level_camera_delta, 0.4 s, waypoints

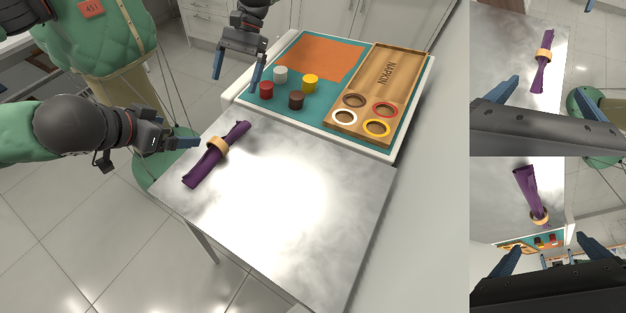R -170 366 356, 43 70 57, -80 0 60, 110. L -42 374 528, -35 81 -47, -80 0 59, 110. Camera 532, -8 80 60, 99 10 0

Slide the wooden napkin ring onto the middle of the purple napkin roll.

R477462483500500500500 L511463529500501501500
